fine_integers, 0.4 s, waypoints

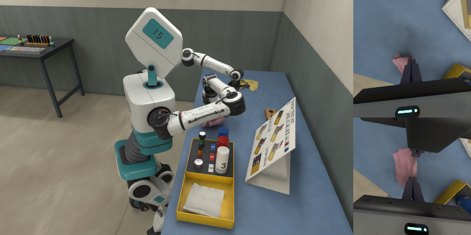R 403 -23 78, 12 1 -99, 5 -100 0, 3. L 495 -18 78, -16 -1 -99, 5 -100 0, 3. Base. Camera -168 -1048 888, 27 78 -57, 94 -33 -1
40307,-2328,7823,-31320,-708,-1932,290,49518,-1830,7845,31244,702,-2469,289,0,0,0

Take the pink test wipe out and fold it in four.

40521,-4907,5705,-31330,-691,-1916,0,49720,-4419,5736,31231,712,-2426,102,0,1,0
